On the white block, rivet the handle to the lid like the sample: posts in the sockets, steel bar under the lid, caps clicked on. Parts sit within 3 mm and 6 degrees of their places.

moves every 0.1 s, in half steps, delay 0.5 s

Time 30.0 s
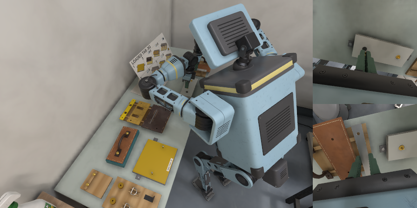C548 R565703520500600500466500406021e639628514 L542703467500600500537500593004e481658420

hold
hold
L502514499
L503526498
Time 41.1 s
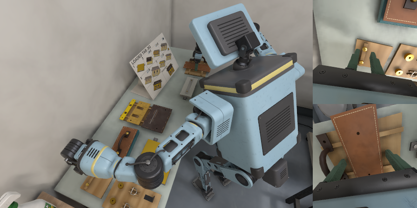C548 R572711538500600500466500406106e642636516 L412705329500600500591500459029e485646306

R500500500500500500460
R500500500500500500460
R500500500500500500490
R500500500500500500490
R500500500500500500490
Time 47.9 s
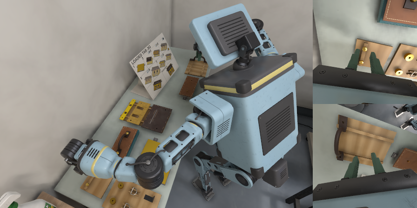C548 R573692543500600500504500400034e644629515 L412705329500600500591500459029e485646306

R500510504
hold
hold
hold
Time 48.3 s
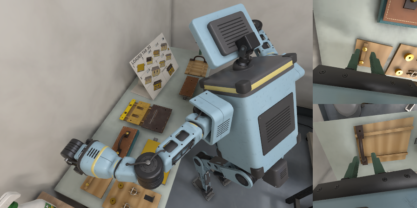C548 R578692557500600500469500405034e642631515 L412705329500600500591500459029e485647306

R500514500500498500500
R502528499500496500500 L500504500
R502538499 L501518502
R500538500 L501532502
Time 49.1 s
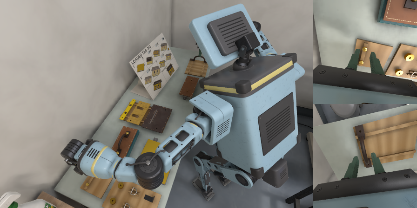C548 R579698558500600500467500406034e642634516 L412707329500600500591500459029e485647306

L500502500
R500502500500500500466 L500500500500500500471
hold
R500500500 L500500500
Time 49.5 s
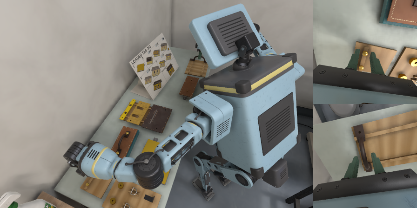C548 R579703558500600500467500406034e642637516 L412712329500600500591500459029e485647306

hold
hold
hold
hold
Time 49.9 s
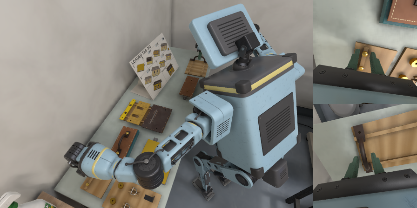C548 R579704558500600500467500406019e642637516 L412712329500600500591500459015e485647306

hold
R499482498 L500482500
R497466492e502478496 L500458500
R485458465500494500500e506466494 L504428502e507498496
R474464432500486500500 L507408507e507498496
R464474409500466500500 L519402523e507494496
R459486401500446500500 L535412544e504496495
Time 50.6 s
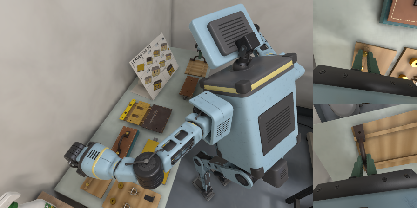C548 R579703558500600500467500406011e642636516 L412712329501600500591500459014e485647306

R460494398500436500500 L551442567
R458496399498436501500 L561476582500500500500
R460500398497434499500 L570498589
R458496396498434501500 L571502590
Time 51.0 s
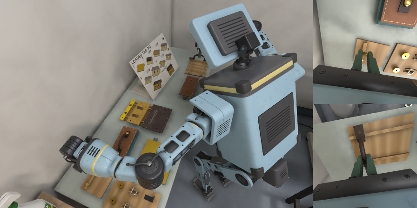C548 R575695548500600500474500403011e643630515 L413696330500600500591500460014e486646305

R458496396498436501500 L572506592
R460498398498436501500 L572506592e487506513
R460498398500436500500e451492486 L570506593
R460496398500434500500e444490483 L570506593500500500500
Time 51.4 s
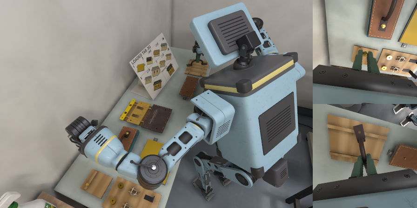C548 R566694526500600501520501402011e640627514 L425685345499600500591500460014e488645303

R460496402498434501500e444496483 L570506593
R467506414497440499500e448506485 L569506591
R477516437499460498500 L571506590
R485518465500482500500 L571506590
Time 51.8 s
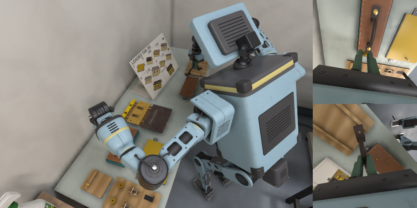C548 R556694501500600500568501427011e631626512 L442686367500600500591500460014e486646305

R493518485 L571506590
R498512497 L568506590
R500506500 L565506584
L555504572
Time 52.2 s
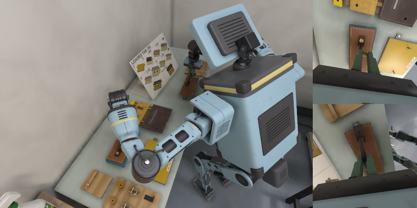C548 R550694484500600500591500459011e620626509 L455687384499600500592500460014e478647313

L540502553
L527502535
L515502517
hold
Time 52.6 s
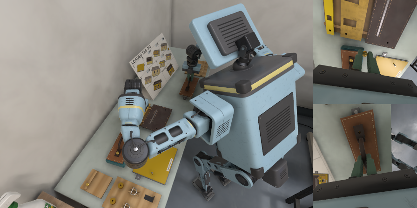C548 R548697481500600500593500463011e618628508 L471689403500600500591500460014e468649329

hold
hold
R500506500
R501512502
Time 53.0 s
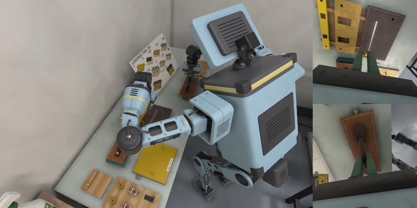C548 R548698481500600500593500463011e618628508 L479689413500600500591500460014e464651339

R500514500
R500510500
R500508500
R500508500
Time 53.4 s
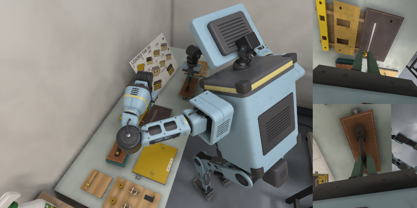C548 R548698481500600500593500463011e618628508 L479689413500600500591500460014e465651339

R500508500
R500508500
hold
hold
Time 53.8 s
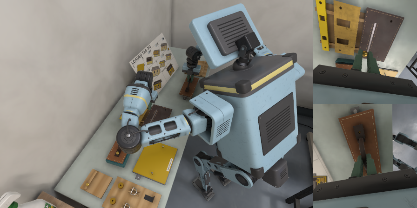C548 R548700481500600500593500463011e618629509 L479689413500600500591500460014e465651339

hold
R500500500500500500521
hold
hold
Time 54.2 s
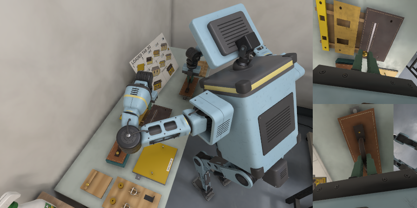C548 R548702481500600500593500463011e618630509 L479689413500600500591500460014e465651339

hold
R500490500 L506500506
R500474500 L518502517
R506454510 L536506532e488498541
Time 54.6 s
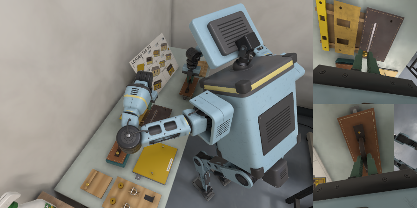C548 R548702481500600500593500463028e618630509 L479689413500600500591500460014e465651339

R516436530 L556508548
R531438554 L572510561
R546462577e567488517 L580512568
R553484592e573496518 L582512571
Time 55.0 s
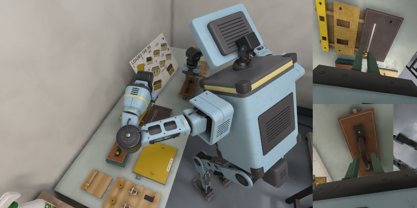C548 R548699481500600500593500463032e618629509 L480689414500600500591500460014e464651341

R555496595 L581510569501498502500
R556498597 L581512569
R558502596 L580512568e519504613
R558500596 L581512569e527502611
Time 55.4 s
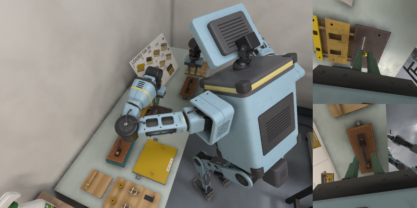C548 R555688492500600500593500463032e628624511 L495692426500600500591499460014e461653359

R557500594 L581512569e535506608
R555500595 L580514568e540508602
R555500595 L580514568502498499500e546506596
R554498589 L576512565
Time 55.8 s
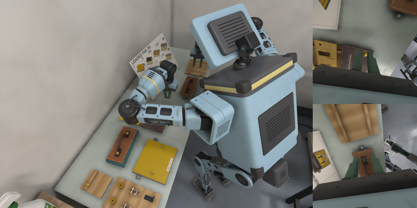C548 R566687512500600500593500463032e643627514 L512694441500600499592500460014e463654384

R548500581 L573516560
R538500564 L559516548
R525500543 L539518532
R515500524 L521518518
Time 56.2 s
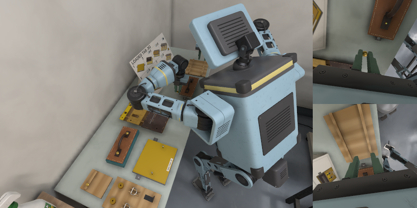C548 R578687532499600500593500463032e653630515 L529697455500600500592500461014e471655406

L507514507
L501510502
R498500501 L500506500
L499504498
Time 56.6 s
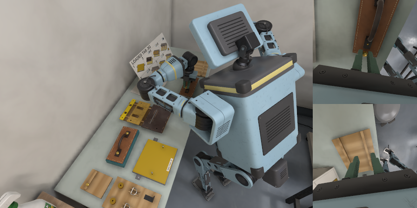C548 R587687547499600500593501463032e657632515 L542700466500600500592500461014e481657420

hold
hold
hold
L501514502
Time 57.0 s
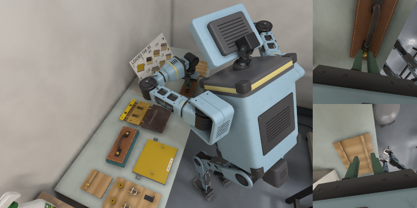C548 R588687548499600500593501463032e657632515 L543703467500600500592500461014e482659421

L501526502
L503526501
L500518500
L500512500
L500510500
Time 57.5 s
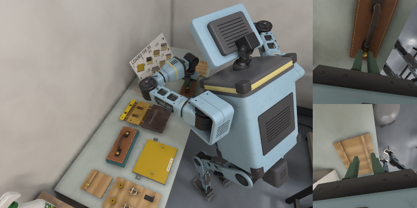C548 R588687548500600500593501463032e657632515 L543703466500600500592500461014e482659420

L500506500
L500504500
L500504500
hold
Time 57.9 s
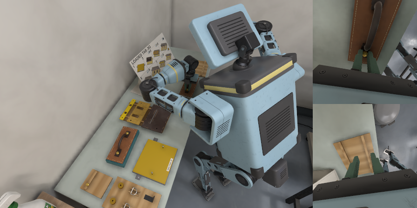C548 R587687548500600500593501463032e657632515 L543708467500600500592500461014e482662420

R500500500
hold
L500500500
hold
hold
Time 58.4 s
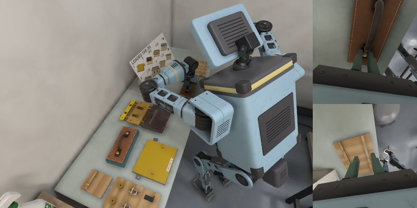C548 R588687548500600500593501463032e657632515 L543709467500600500592500461014e482662420

hold
L500500500500500500510
L500500500500500500508
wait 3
L500494500
L500488500
L502488499
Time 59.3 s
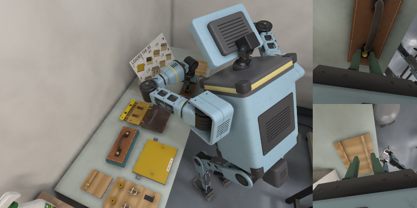C548 R588687548499600500593501463032e657632515 L543709467500600500592500461022e482662420

L502492499
L500496500
hold
L500500500500500500478
hold
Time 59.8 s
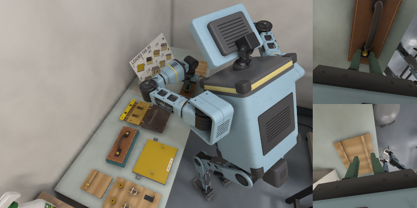C548 R588687548499600500593501463032e657632515 L543707466500600500592500461022e482661420

hold
hold
hold
L500502500
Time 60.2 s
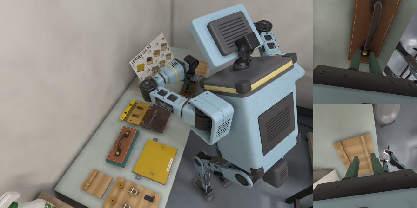C548 R588687548500600500593501463032e657632515 L543707466500600500592500461015e482661420

L500508500
L500512500
L498514501
L498516501
L498522501
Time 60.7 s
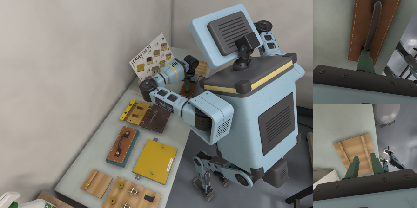C548 R588687548500600500593501463032e657632515 L543707466500600500592500461000e482661420

L498526501
L498528501
L498528501
hold
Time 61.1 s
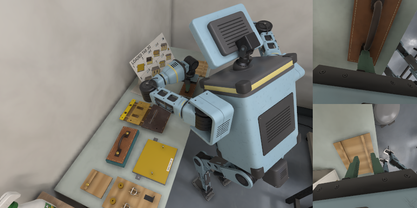C548 R588687547499600500593501463032e657632515 L544708466500600501592500461000e482662420

hold
L498508501
L496484498
L482450486
L463426467e468442468
L439440448e445436435
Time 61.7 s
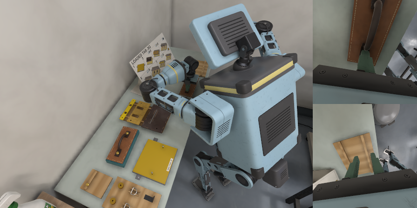C548 R588687547499600500593501463032e657632515 L543708466500600501592500461000e482662420

L421466434e441460414
L414484427e440492396
L410488424e446500388
L412492423e454500382
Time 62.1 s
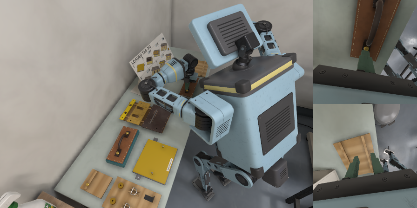C548 R588687548499600500593501463032e657632515 L540700463500600500592500461000e479656417

L413492425e467494379
L413492425
L412494423498500501528
L413494422
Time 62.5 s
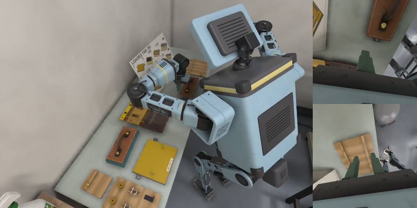C548 R587687548499600500593501463032e657633515 L522694448500600501592500461000e466652396

L413492422
L415492421
L417492420
L420492421499502498500
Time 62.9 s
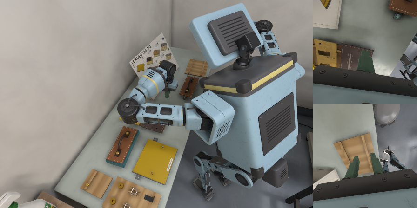C548 R587687548499600500593501463032e657632515 L503693432500600501592500461000e460651369

L418492419
L419490416
L421492415
L424492413e542496428
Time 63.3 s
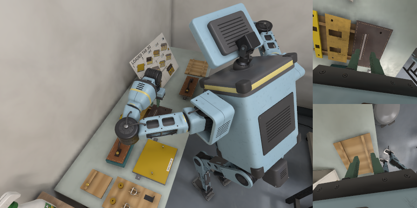C548 R587687548499600500593501463032e657632515 L485691416500600501592500461028e463650343

R500500500 L424492413e542502438
L427492414
L428492411
L431492409
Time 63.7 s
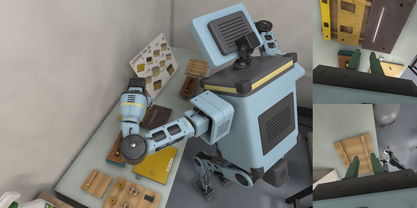C548 R587687548499600500593501463032e657632515 L467689398501600500592499460028e472648322

L431492409
L433492408e525504475
L434490407
L434492407500500500500
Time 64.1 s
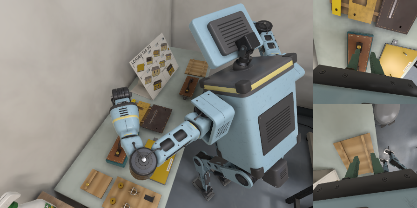C548 R587687548499600500593501463032e657632515 L451687379500600501592500460028e481648310

L436492406
L436492406
L437492407e496502505
L435492408
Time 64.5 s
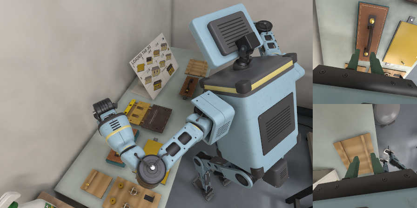C548 R587687548499600500593501463032e657632515 L436685360500600500592500460028e487648304

L436498410500502500500
L441522417
L448550429
L463576452
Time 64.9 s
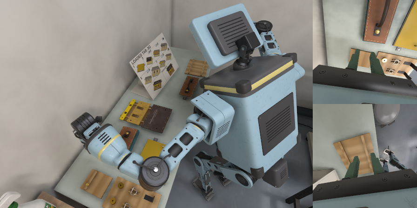C548 R587687548499600500593501463032e657633515 L422684339500600500592500460028e488647303

L480588475
L492578491
L496554498
L498530501
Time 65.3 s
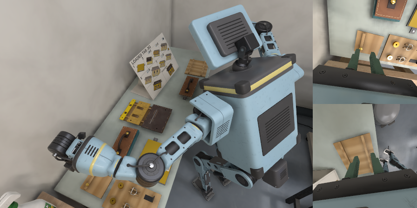C548 R588687548499600500593501463032e657633515 L410688321501600501592499460028e484647307

L499514503
hold
hold
hold
